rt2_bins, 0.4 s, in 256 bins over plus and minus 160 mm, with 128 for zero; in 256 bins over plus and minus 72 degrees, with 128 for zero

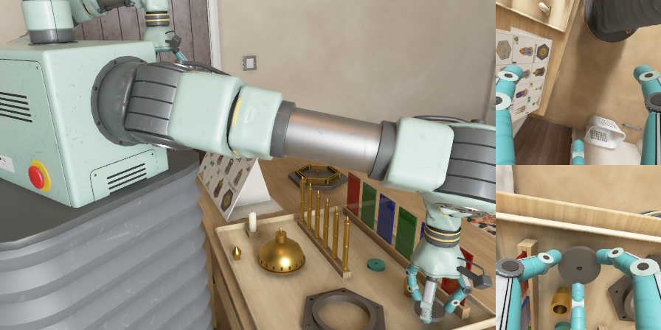R 397 -514 823, -1 0 -100, -50 86 0, 49, tips 0 -33 146, 29 16 146, -27 15 146. L 411 188 1204, 0 0 -100, -98 -22 0, 142, tips 0 82 147, 71 -41 147, -71 -41 147. Base. Camera -312 -604 1371, 75 55 -35, 58 -81 -4

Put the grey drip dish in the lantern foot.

0 128 128 191 128 128 128 194 128 128 128 128 128 128 128 128 128 128 128 128 128 128 128 0 128 128 128 128 128 128 128 128 128 128 128 128
